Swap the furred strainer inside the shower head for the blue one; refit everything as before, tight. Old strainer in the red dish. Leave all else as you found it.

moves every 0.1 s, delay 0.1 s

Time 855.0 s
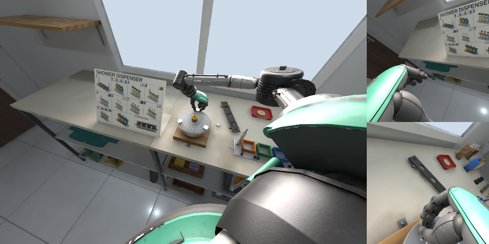C546 R527608380500600501595500530013t515531624i523558624m505561625r490543556l478541551e574543328 L415539280499600500553500415096t515512623i521394624m504394625r487393622l472396602e385528196 E468545

R500500499499465500500t499499500i500502500m500502500
R500501499499451500500t499499499i500503500m500503500
R500501497499443500500t498494499i500508500m500507500r500499502l500499501
R500500497499441501500t498494500i500508501r500500504l500499504
R500500497499440501500i500507501r500499504l500499503
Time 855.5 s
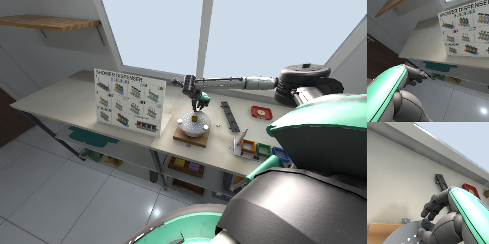C546 R527608380500600500559500580023t516527624i523563624m505566625r490543557l478541551e587539323 L415538280500600500553500415096t515512623i521394624m504394625r487393622l472396602e385528196 E468545

R499500498500441501500t500499501m501502501r501497504l501499505
R499500498500444501500m501501500r500498504l501499504
R499499498500447501500r500499505l501499504
R500499499500452501500
R501499500501457501500
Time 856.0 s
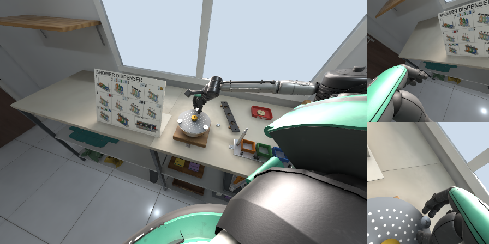C546 R527609379501600498467502594032t515523625i523570625m506571625r490540564l478539558e603536311 L415538280499600500553500415096t515512623i521394624m504394625r487393622l472396602e384528197 E468545

R500499501501460501500
R500499500501462501500
R499500499500462501500i501495499
R499500497499459501500e488501512
R498500495499456500500i502492499
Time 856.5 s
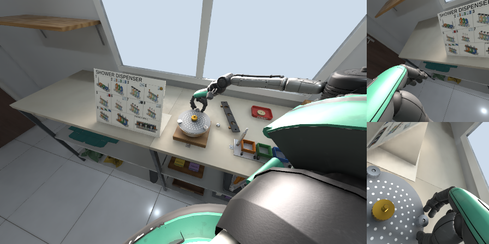C546 R528608380501600500415501552035t515523625i522576626m506571625r490540566l479539559e604536310 L415538280499600500553500415096t515512623i521394624m504394625r487393622l472396602e384528196 E468545

R497500493499450500500t500501499i504496499
R496500490498444499500t501508498i504494499m500497499r500500499
R496500486497440499500t501516496i505490498m500493498r500500497l501500498
R497500483497438499500t502520494i506487498m500491497l501500497e448509529
R501499479496436498500t501514496m501493498r500500497e443506525
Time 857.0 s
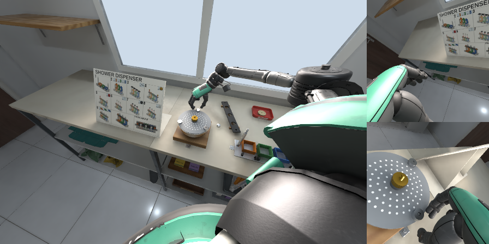C547 R527608382500600503404501473026t516531623i515575625m505568624r490540565l479539559e590539319 L415539280499600499553500415096t515512623i521394624m504394625r487393622l472396602e384528194 E468545

R503498491499438499500t499485503i502503502m501506502r500500502l500500502e436505523
R500499497499439499500t502483504i502504502m501508503r500500502e436504517
R499500501499441498500t503485502i501504501m501507502r500500502l500500502
R499499502499441498500t501495501m500502501r500500502l500500501
R498499500499443498500t500501500
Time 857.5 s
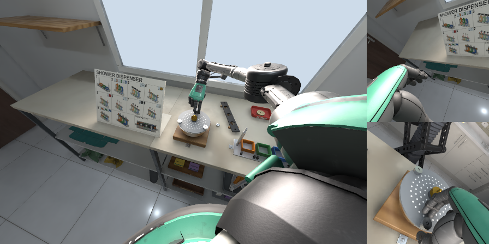C546 R528609379499600501475501403035t515521625i524571626m507571625r490540565l479539559e561542331 L415539280499600500553500415096t515512623i521394624m504394625r487393622l472396602e384528196 E468545

R499498499500459499500t500504500
hold
R501500500500495500500
hold
hold
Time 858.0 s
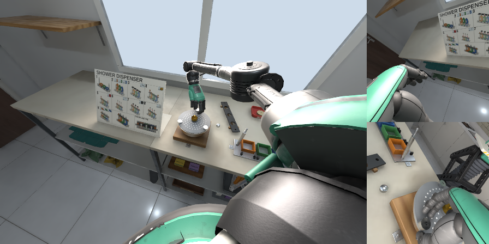C546 R527608380500600501531501405033t515523625i524571625m506571626r490540566l479539560e553541332 L415539280499600500553500415096t515512623i521394624m504394625r487393622l472396602e384528197 E468545

Rt499505500i500496500m500495500
Ri500495500m500494500
Rt500505500i500495500m500494500
Rt500505500i500495500m500494500
Rt500505500i500495500m500494500
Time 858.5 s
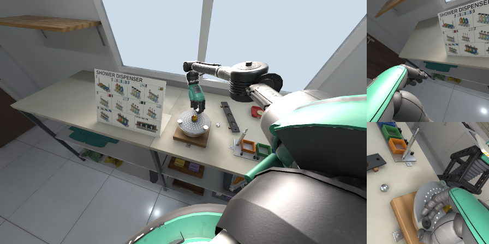C546 R527609379500600500531500405023t515528625i524566625m506565626r490540566l479539560e553542332 L415539280499600500553500415096t515512623i521394624m504394625r487393622l472396602e384528196 E468545

Rt500505500i500495500m500497500
Rt500500499i500495500m500499499
Rt500500499i500495500
hold
Rt501509498i499497499m500494498r500501499l500500499
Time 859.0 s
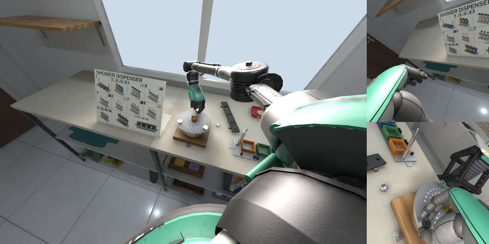C546 R527609379500600500531500405016t515530624i524559626m507563626r490540566l479539560e553542332 L415539280499600500553500415096t515512623i521394624m504394625r487393622l472396602e384528196 E468545

Rt501517495i498494497m499491496r500500497l501500498
Rt501517495l501500497
R500499500500503500500m499491497r500500497
R500499500500511500500i499493498r500500497l501501497
R500499500500523500500r500500497e505499499
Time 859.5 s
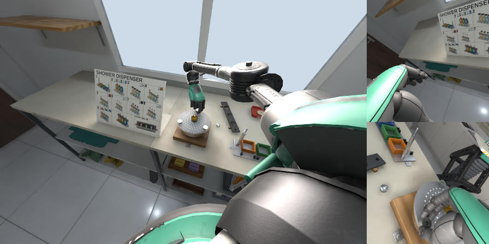C546 R527609379500600500528500404013t515533624i523559625m506562626r490540563l479539557e553542331 L415539280499600500553500415096t515512623i521394624m504394625r487393622l472396602e384528196 E468545

R500500499500539500500t502516495m500490496r500500497l500500498
R500500499501550500500i499492497r500500497l500500498
R500500500501556501500t502518495m500489496l500500498
R501501500501557501500t501519494i498491497r500501498l500501498e556497490
R501501500500557501500t501520492i498490496m499488494
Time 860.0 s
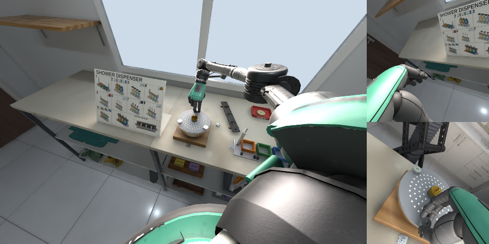C546 R527608379501600501455501411012t516534624i524559625m507563626r490540559l479540553e564542330 L415538280499600500553500415096t515512623i521394624m504394625r487393622l472396602e384528197 E468545

R501501500500557501500m499487494r500501498l500501499
R500501501501557501500t501520493r499501499l500501499
R501501501501557501500
R501501501502557501500
R502501501502554501500r500502499l500501499
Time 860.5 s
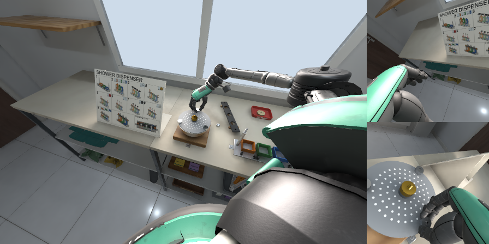C546 R527608379501600499401501489012t515534624i524559625m506563626r490541557l478541551e592539320 L415539280499600500553500415096t515512623i521394624m504394625r487393622l472396602e384528197 E468545

R502501502501549501500
R502501502501544501500
R501501501501540500500
R501501501501538500500
R502501501500538500500
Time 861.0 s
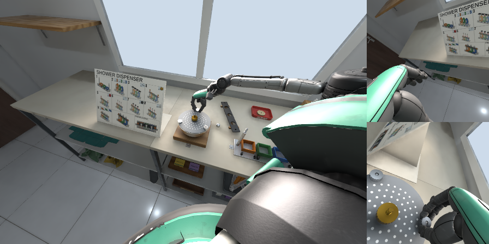C546 R527608379500600499423501563012t515534624i524559625m506563626r490543556l478542551e605536310 L415539280499600500553500415096t515512623i521394624m504394625r487393622l472396602e385528197 E468545

R502501501500539500500
R502500501500539500500e494499507
R502500501501537499500
R502500501501536499500
R502500501500536499500
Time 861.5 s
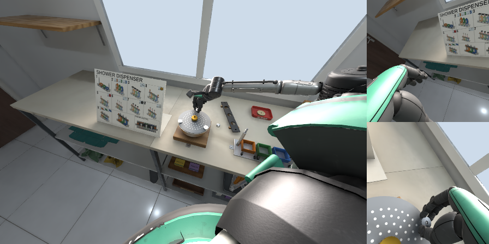C546 R527609379499600500477500597012t515534624i524559625m506563626r490543556l478542551e604535311 L415539280499600500553500415096t515512623i521394624m504394625r487393622l472396602e385528197 E468545

R503500501500536499500
R503500501500535499500
R503500501500535499500
R504500501500536499500e474502518
R504500501499536499500t506521492i498493497
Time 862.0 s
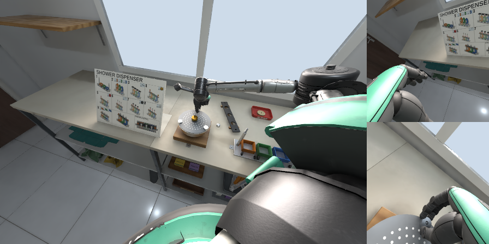C546 R527609379499600500536500593012t511533624i524557624m506563626r490543556l478542551e595538318 L415539280499600500553500415096t515512623i521394624m504394625r487393622l472396602e385528196 E468545

R504500501499536499500
R504500501499536499500t510521492
R504500500500536499500
R504500500500527499500t513521492m499486494
R504500499500514499500
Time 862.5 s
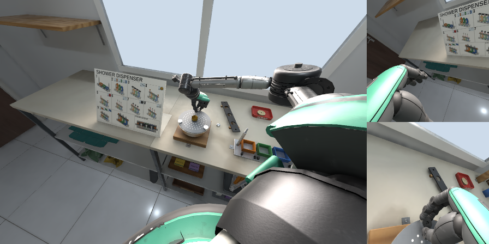C546 R527608380499600501582500557011t507534623i524555624m507563626r490543556l478542551e581540325 L415538280499600500553500415096t515512623i521394624m504394625r487393622l472396602e385528196 E468545

R505500499499505499500t516522493i498496499
R505500498
Rt505521492i499498499
Rt503515495i499498499m500490496
R503500499499499500500t500504499i500499500m500497499
R502499499499496500500t500499500i500501500m500501500
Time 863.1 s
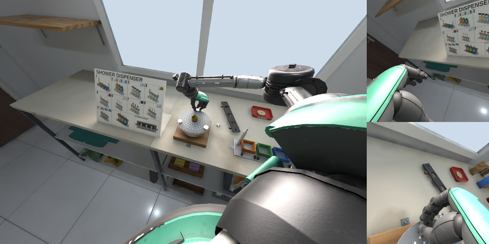C546 R527608380499600501586500551009t517534624i523553624m506563626r490543556l478542551e578541326 L415539280500600500553500415096t515512623i521394624m504394625r487393622l472396602e385528196 E468545

R502499499499489500500t500499500
R502500498499480499500t500499500i500502500m500502500e514494495
R502500498499468499500t500498500i500503500m500503500
R502500497500458499500t499495500i500510501m500506500r500499502l500499501
R502500497500453500500t498491500i501515501m500506500r500498504l500499503
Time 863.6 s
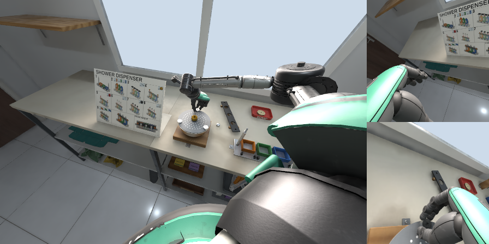C546 R527608380500600500570500572015t517530625i523556624m506565626r490543556l478542551e584539324 L415538280499600500553500415096t515512623i521394624m504394625r487393622l472396602e385528196 E468545

R502500497499451500500t498492499i500512501m500503499r500499503l501498506
R501500497499451500500t499496500r500499506l501499504
R501500497500451500500t499500500
R501500498500452500500r500500503l500500502
R501500499500456500500r500500502
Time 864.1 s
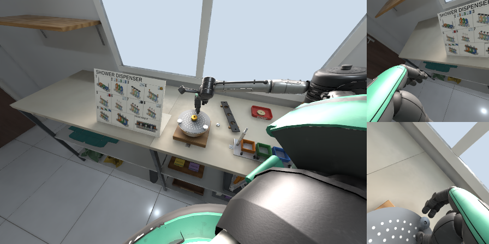C546 R527608379500600499495501600034t515522624i523570625m506570625r490541563l478540556e600536313 L415538280499600500553500415096t515512623i521394624m504394625r487393622l472396602e384528197 E468545

R500499500500472501500t500501500r500500502
R500499500l500500502
hold
R500500500500499500500r500499501
Rl501499501
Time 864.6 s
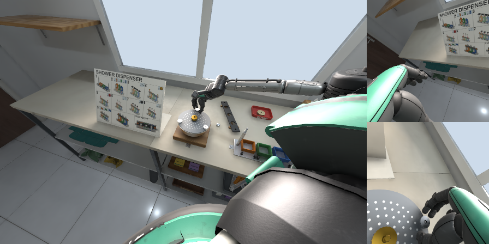C546 R527608379500600499456500590032t515523624i523570625m506570625r490541565l478540559e605535309 L415538280499600500553500415096t515512623i521394624m504394625r487393622l472396602e384528197 E468545

hold
Rt500501500i500501500
Rt500505500i500497500m500496500
Rt500505500
Rt500505500i500496500m500496500
Rt500505500i500496500m500496500
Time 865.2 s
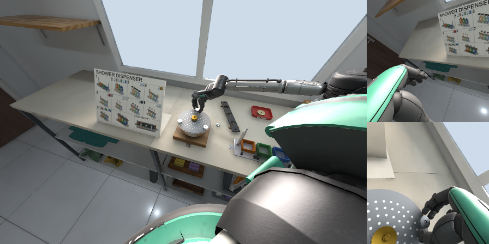C546 R527608379500600499455500589025t515528624i523568625m506567625r490540566l479539560e605535309 L415538280499600500553500415096t515512623i521394624m504394625r487393622l472396602e384528197 E468545

Rt500504500m500496500
Rt500504500i500496500m500496500
Rt500505500i500496500m500498500
Rt500499500i500496500m500501500
Rt500502499i500501500m500499500
Rt501511497i499497499m500495498r500501498l500500499
Rt502517495i499494498m499491497r500500497l500500497
Rt501514496i499495498m499493497r500500497l501500497
